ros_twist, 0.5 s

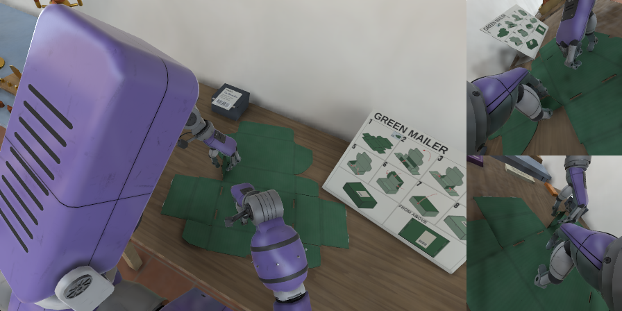R 478 -77 34, 0 0 -100, 71 70 0, 24, tips 16 19 107, 16 74 107, 6 44 74, -10 40 66. L 588 37 56, 2 -5 -100, -36 93 -5, 22, tips 15 -27 124, 24 -62 125, 6 -65 125, -10 -40 66. Base. Camera 88 -220 788, 58 26 -77, 48 -88 6

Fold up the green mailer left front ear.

right_twist: {linear: {x: 0.000, y: 0.000, z: 0.000}, angular: {x: 0.00, y: 0.00, z: 0.00}}
right_gripper: {position: 0.024}
right_thumb: {thumb_x: 0.000, thumb_y: 0.000, thumb_z: 0.000}
right_index: {index_x: 0.000, index_y: 0.000, index_z: 0.000}
right_middle: {middle_x: 0.000, middle_y: 0.000, middle_z: 0.000}
right_ring: {ring_x: 0.000, ring_y: 0.000, ring_z: 0.000}
left_twist: {linear: {x: 0.000, y: 0.000, z: 0.000}, angular: {x: 0.00, y: 0.00, z: 0.00}}
left_gripper: {position: 0.005}
left_thumb: {thumb_x: 0.000, thumb_y: -0.013, thumb_z: 0.000}
left_index: {index_x: 0.000, index_y: 0.016, index_z: 0.000}
left_middle: {middle_x: 0.000, middle_y: 0.015, middle_z: 0.000}
left_ring: {ring_x: 0.000, ring_y: 0.000, ring_z: 0.000}
cmd_vel: {linear: {x: 0.000, y: 0.000}, angular: {z: 0.000}}
